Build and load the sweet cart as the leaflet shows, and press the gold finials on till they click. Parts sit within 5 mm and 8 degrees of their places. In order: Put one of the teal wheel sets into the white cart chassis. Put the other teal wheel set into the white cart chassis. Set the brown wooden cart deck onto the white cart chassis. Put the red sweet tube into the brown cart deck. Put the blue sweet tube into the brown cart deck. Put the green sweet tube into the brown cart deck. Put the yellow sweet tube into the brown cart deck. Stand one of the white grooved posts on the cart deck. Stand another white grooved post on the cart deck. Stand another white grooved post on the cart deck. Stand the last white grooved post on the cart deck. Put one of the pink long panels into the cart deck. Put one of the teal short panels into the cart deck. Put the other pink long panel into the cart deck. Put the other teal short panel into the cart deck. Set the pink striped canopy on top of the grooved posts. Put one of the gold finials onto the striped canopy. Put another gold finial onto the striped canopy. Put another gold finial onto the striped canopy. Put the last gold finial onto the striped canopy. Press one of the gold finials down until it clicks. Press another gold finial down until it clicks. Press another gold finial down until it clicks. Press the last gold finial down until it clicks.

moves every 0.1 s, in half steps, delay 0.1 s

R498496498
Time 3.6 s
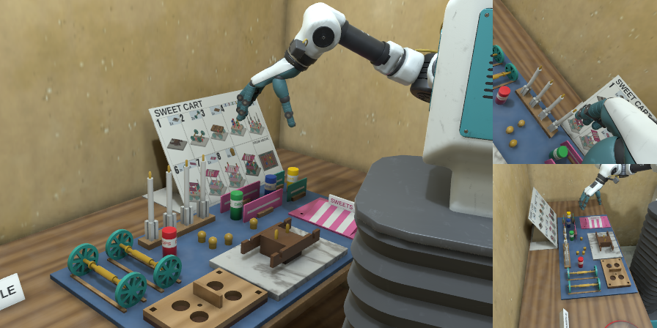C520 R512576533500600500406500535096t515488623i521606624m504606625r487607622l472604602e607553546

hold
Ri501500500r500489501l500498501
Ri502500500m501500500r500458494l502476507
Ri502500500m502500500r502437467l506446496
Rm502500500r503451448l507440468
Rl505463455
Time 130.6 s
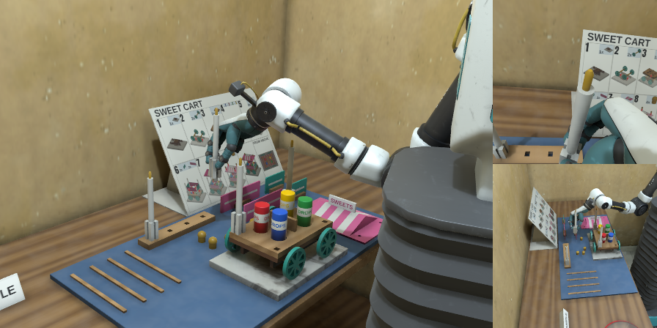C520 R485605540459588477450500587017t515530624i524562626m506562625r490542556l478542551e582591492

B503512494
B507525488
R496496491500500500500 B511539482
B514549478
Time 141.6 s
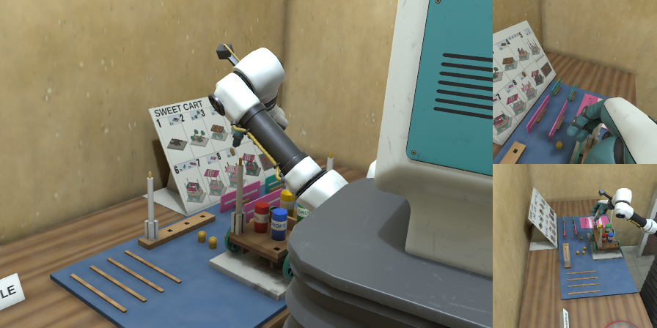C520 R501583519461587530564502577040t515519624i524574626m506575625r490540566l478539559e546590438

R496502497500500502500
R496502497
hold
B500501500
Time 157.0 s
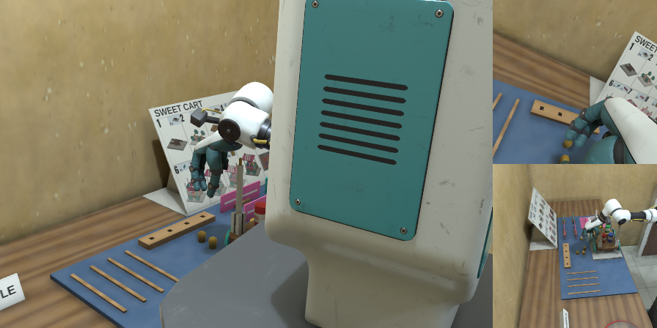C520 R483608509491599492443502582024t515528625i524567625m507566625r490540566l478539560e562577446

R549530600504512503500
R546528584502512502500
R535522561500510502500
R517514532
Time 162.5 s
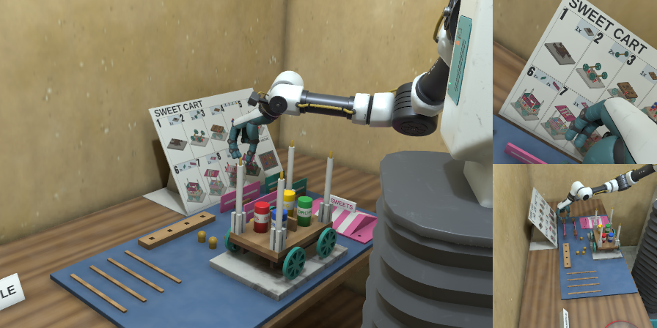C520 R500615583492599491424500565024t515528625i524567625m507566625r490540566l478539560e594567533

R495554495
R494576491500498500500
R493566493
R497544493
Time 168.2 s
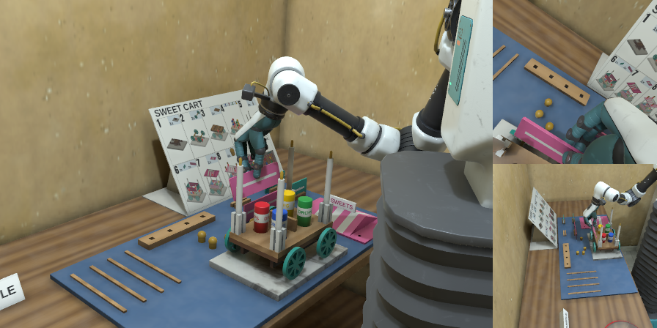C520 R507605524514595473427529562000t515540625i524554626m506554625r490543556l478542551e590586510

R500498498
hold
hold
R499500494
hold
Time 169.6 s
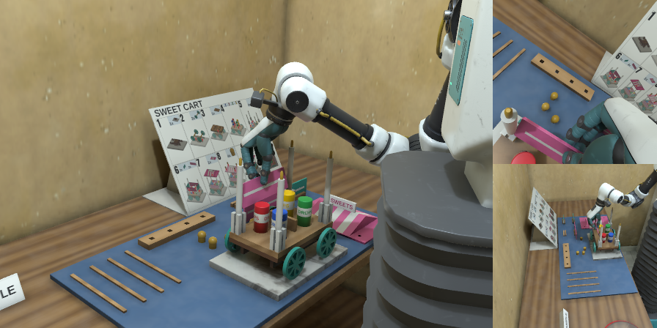C520 R511607519514596475426527561000t515540625i524554626m506554625r490543556l478542551e594589506

R498506498
R496504499t502517493
R498502502502500502500
R502498498508500512500
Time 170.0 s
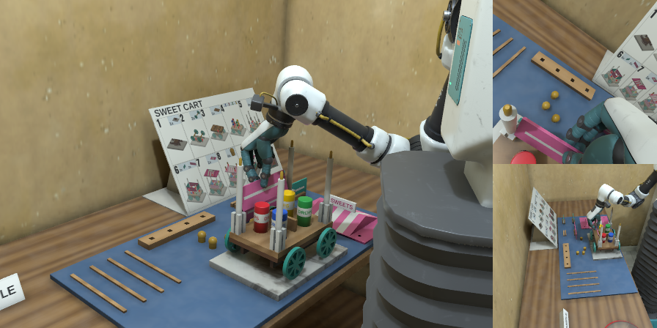C520 R511608520515596474426528561000t515540624i524554626m506554625r490543556l478542551e594589505

R507498493517500519500
R511498486522500524500
R511500484522500524500
R511502484518500522500
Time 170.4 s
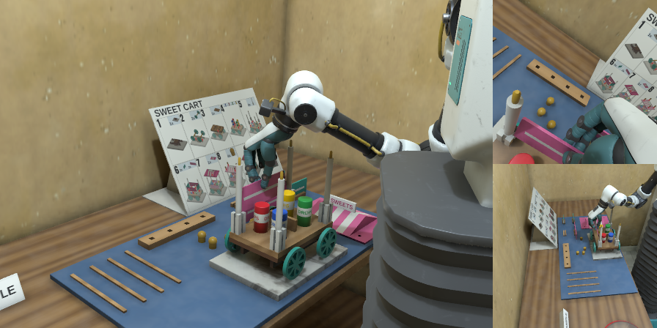C520 R511609520504598483424514563000t515540624i524554626m506554625r490543556l478542551e601591500

R510506488515500517500
R507504493510500510500
hold
hold
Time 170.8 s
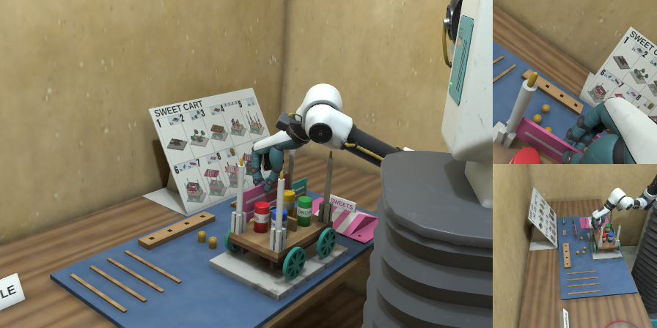C520 R513610518492599494423498563000t515540624i524554626m506554625r490543556l478542551e609593491

hold
hold
hold
R496498497
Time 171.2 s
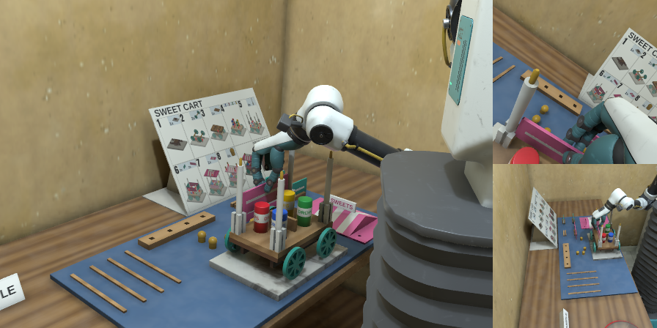C520 R513610518492599494423497563000t515540624i524554626m506554625r490543556l478542551e609593491

hold
hold
hold
R498522500
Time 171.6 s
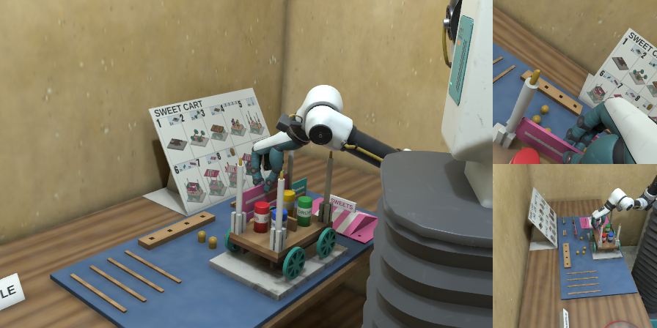C520 R513610518492599494423497563000t515540624i524554626m506554625r490543556l478542551e609593490

R498542500498500500500
R498548498
R498532498t501512495i498493497m500494496
R498516498t500504499i499498499m500498499
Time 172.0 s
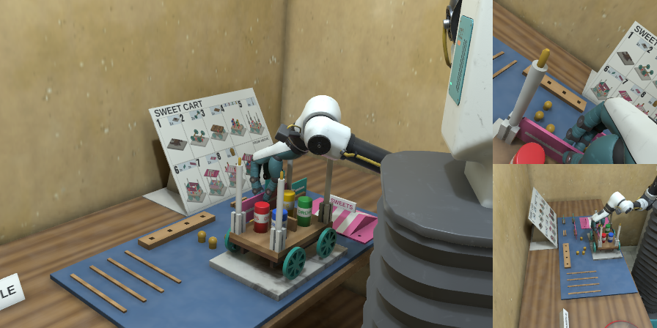C520 R513616518492599493423498563000t515540624i524554626m506554625r490543556l478542551e610593489

Rt500499500i500501500m500501500
Rt500497500i500504500m500503500
Rt500496500i500505500m500505500
Rt500494500i500507500m500507500r500498504l500499501
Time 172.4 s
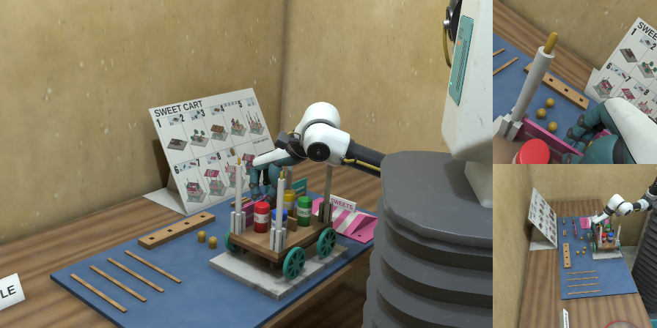C520 R513619518492599493423498563003t515537625i524556626m506555625r490543556l478542551e611593488

Rt500496500i500504500m500505500r500499503l501498505
Rr500498507l500499504
Rl500499503
Rr500500504l500500502
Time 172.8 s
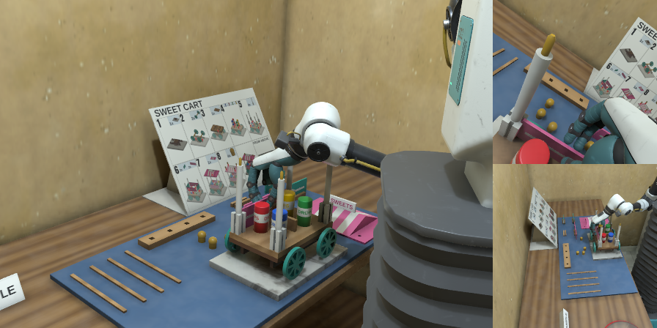C520 R513619518492599493423498564014t515532624i524561625m506562625r490541560l478540555e611593488

Rr500500502
Rr500500502l500500502
hold
Rl500500502
R498486498r500500501l501500501
R498466498l501500501
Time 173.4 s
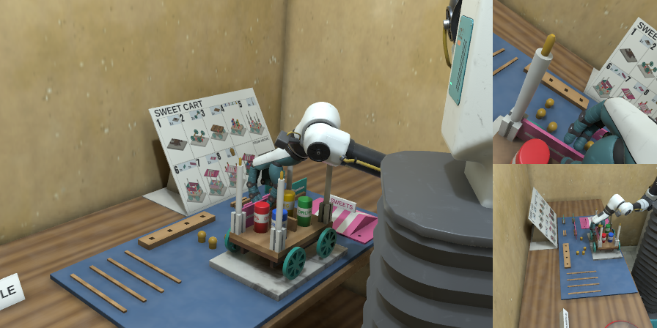C520 R513619518492599493423498564014t515532624i524561625m506562625r490541565l478540558e611593488

R496444501
R497432506502502498500
R495440530505502497500t500495500i500505500m501505500
R490466567507500493500
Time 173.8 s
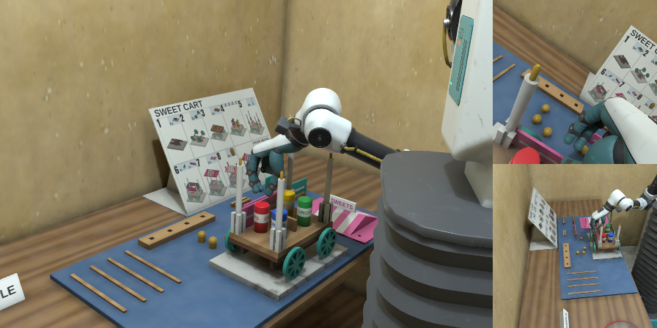C520 R513610519492599494423498564014t515532624i524561625m506562625r490540566l479540559e608593492

R488490599510500490500
R492502612510500490500m500501500
R498504611510500492500
R502504608510500492500
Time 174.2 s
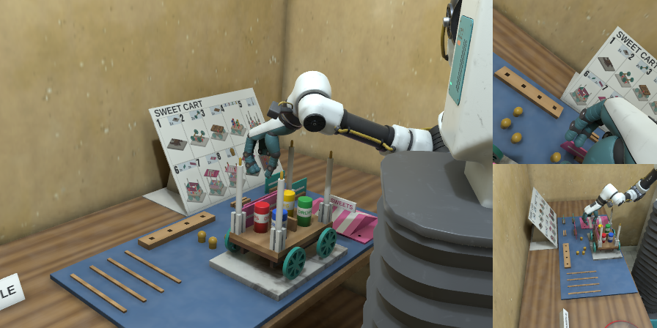C520 R511606536498600499423499564024t515528624i524566625m507567625r490541566l479540559e608582515

R509508605510502492500
R513512606510502492500
R517516607507500493500
R521518608507500493500
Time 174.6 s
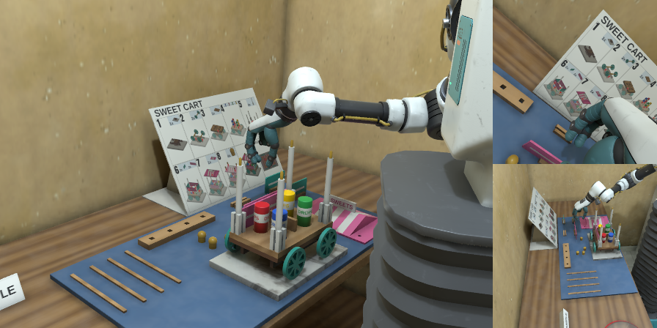C520 R513609558504600505423500564024t515528624i524566625m507567625r490541566l479540559e611567531

R525524606507500495500
R526528602507502495500
R526534600507500495500
R525536598
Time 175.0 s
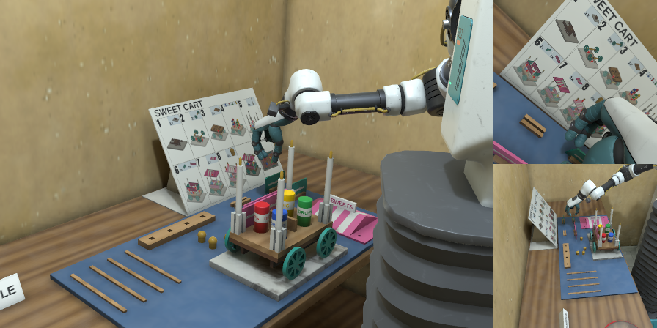C520 R518614580508599509423500564024t515528624i524566625m507567625r490541566l479540559e611558538

R523542598505500497500
R520546599505502497500
R514548588
R510544577504500499500
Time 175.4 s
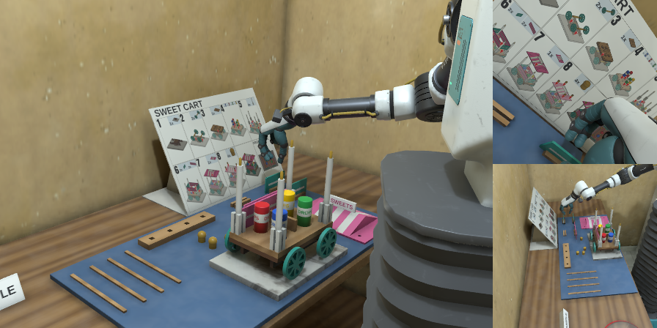C520 R522622600510599511424501565024t515528624i524566625m507567625r490541566l479540559e604562536

R503532549
R500514522
hold
hold
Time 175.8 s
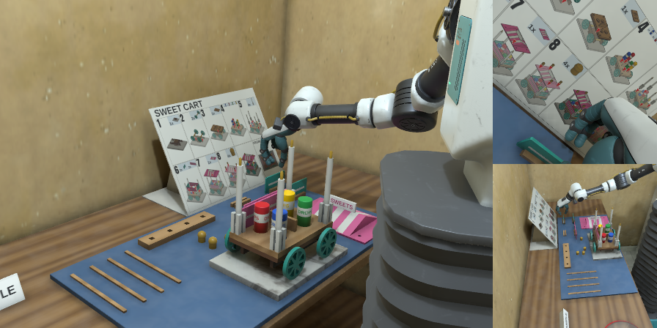C520 R524629612511599513424500565024t515528624i524566625m507567625r490541566l479540559e594566534

hold
hold
hold
R501496496
hold
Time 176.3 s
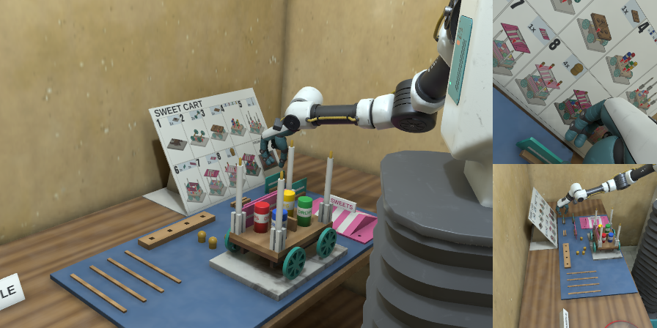C520 R524629612511599513424500565024t515528624i524566625m507567625r490541566l479540559e594566534

R503494496
hold
hold
hold
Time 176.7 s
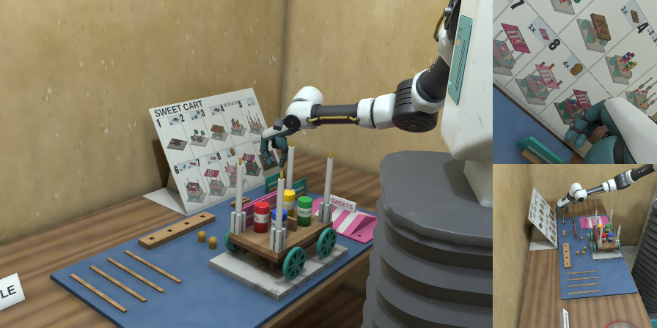C520 R524629612511599513424500565024t515528624i524566625m507567625r490541566l479540559e594566534

R501520496
R501544496500500498500t500505500i500495500m500495500
R501552496
R498538498t500502500i500498500m500498500
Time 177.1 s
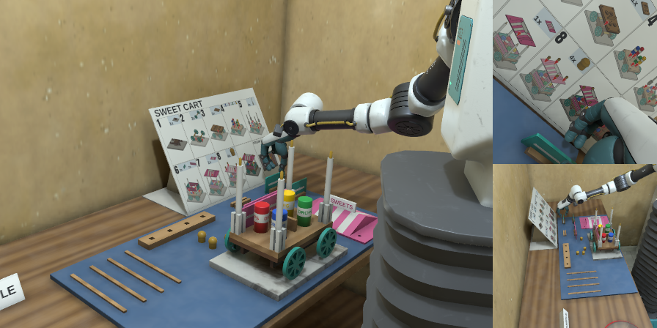C520 R524635611512598513424500565019t515530624i524564626m507564625r490541566l479540559e592568532

R500520498t500505499i500497499m500498499r500500499
Rt500500499i500499500m500499500r500499500
Rt501506498i500496499m500497499r500500499
Rt500502500i500496500m500496500r499500500
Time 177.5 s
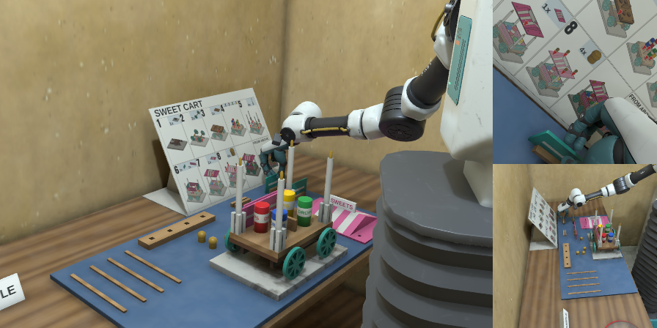C520 R524639612512598513424500565013t515533624i524561625m507561625r490540566l479540559e587570530

Rt500501501i500496500m500496500
R501496496t500500502i500497501m500496501
Rt500502501i500496501m500496501
Rt500505500i500495500m500495500r501500500
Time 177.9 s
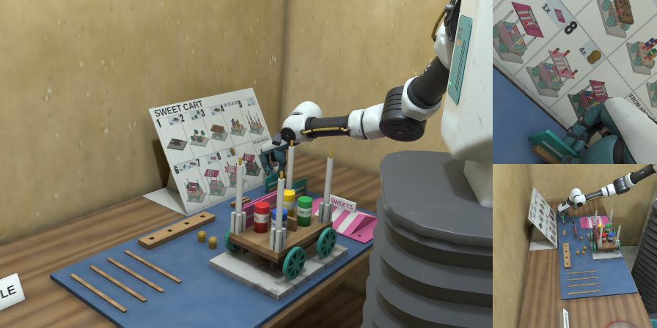C520 R524639612512598513424500565006t515535625i524556626m507556625r489540566l479540559e587570530

Rt500506500i500494500m500495500
Rt500502499i500497499m500499499
Rt501509497i499495498m499497498r500500499l500500499
Rt501515494i498493497m499494496r500500497l500500497
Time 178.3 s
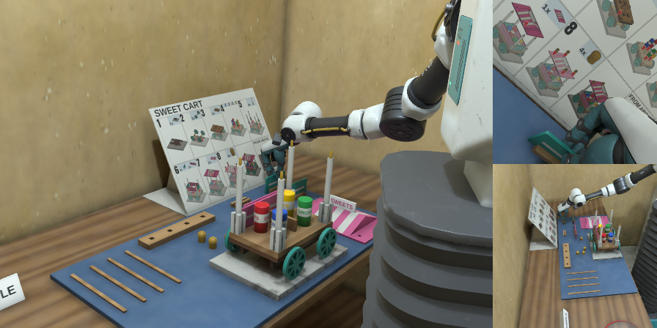C520 R524639612512598513424500565001t515537625i524553626m507554626r490540566l479540559e587570530

Rt502519493i497491496m499492496
Rt502517493r500500497l501500498
Rt502517493i497490496r500500497l501501498
R501488496l501501498
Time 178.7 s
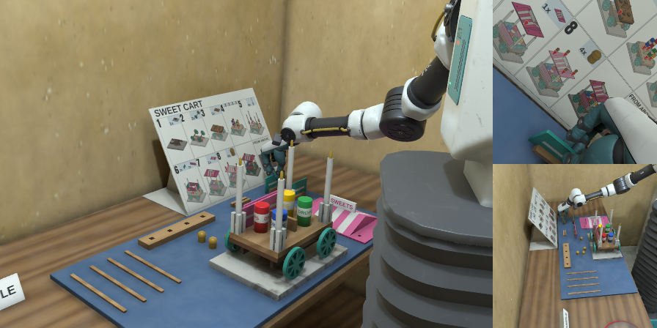C520 R524639612512598513424500565000t515539624i524553626m506553625r490540562l479540556e587570530

R501476496r500500497l500500498
R501458496500502500500l500500498
R501444496500506500500r500500497l500500498
R500424490498514500500
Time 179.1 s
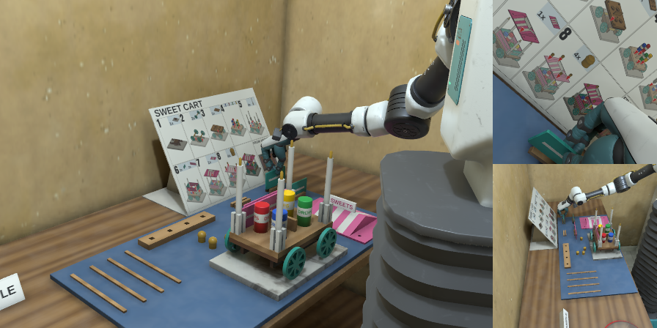C520 R524634611512598513424500565000t515539624i523553626m506553625r491540559l479540553e590569531

R497408481496524497500t502517494r499501498l500501498
R496394475495532495500
R496390477495536495500
R499400486493536495500r500502499
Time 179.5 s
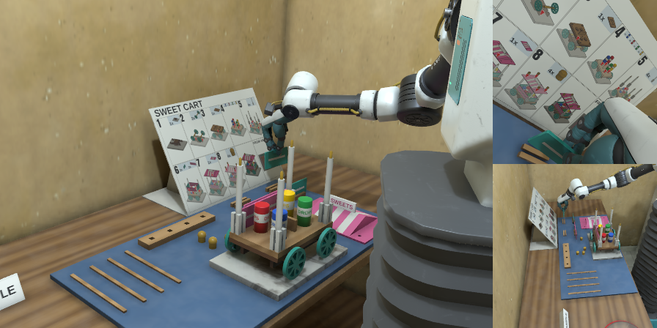C520 R523617608515598509436503577000t515539624i523553626m506553625r490541557l478541551e597563536

R501414496492536497500
R500440502494528497500
hold
R500490498
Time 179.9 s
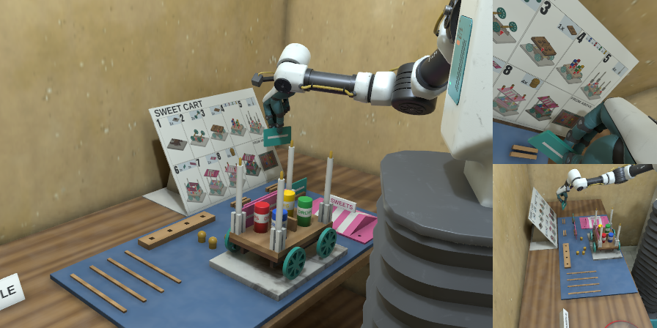C520 R523602607518598502454507589000t515539624i523553626m506553625r490542556l478541551e594558540

hold
hold
hold
hold
B497505500
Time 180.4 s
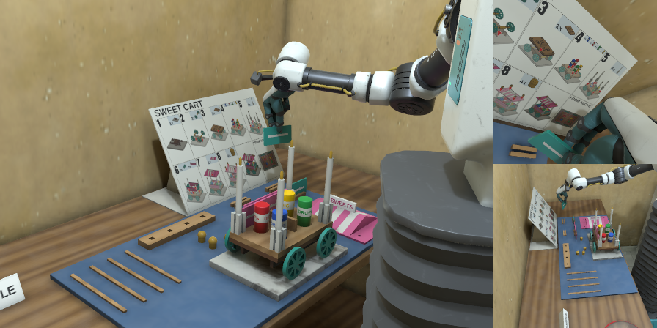C520 R524602607519598501454508589000t515539624i523553626m506553625r490542556l478541551e594558540

B493513500
B487522501
B482531501
B477539501
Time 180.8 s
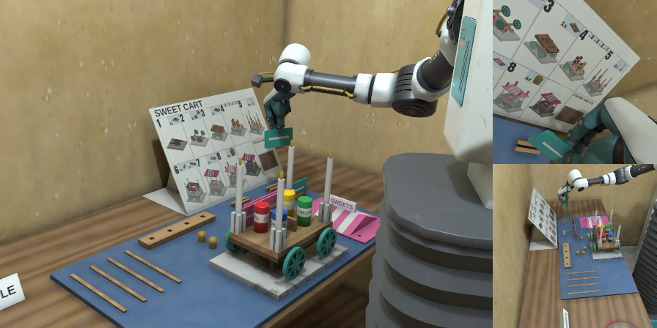C520 R524603603519598501454508589000t515539624i523553626m506553625r490542556l478541551e596558535

B475544500
B472548501
B470551501
B470552501
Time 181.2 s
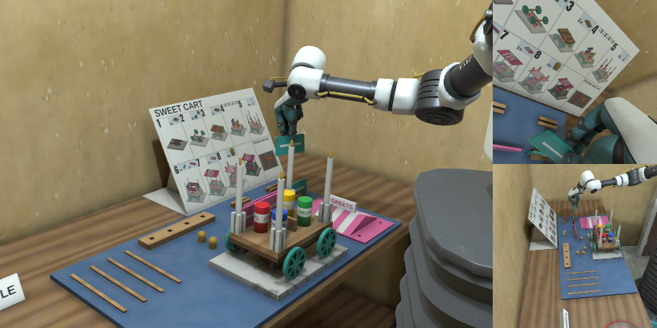C520 R532602583519598502454507588000t515539624i523553626m506553625r490542556l478541551e602558516

B472550501
R502498498 B473547501
B475543501
B479536501
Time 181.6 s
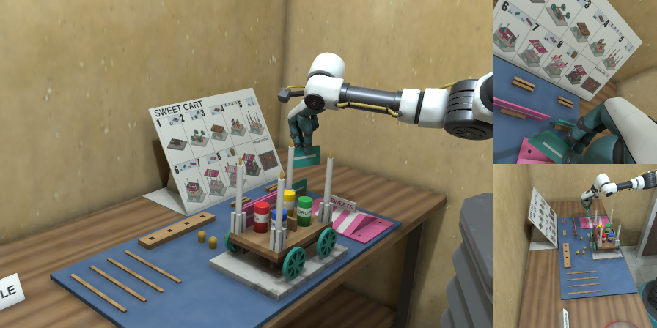C520 R539602559519598502454507588000t515539624i523553626m506553625r490542556l478541551e609558492

B484528501
B489519500
B494510500
hold
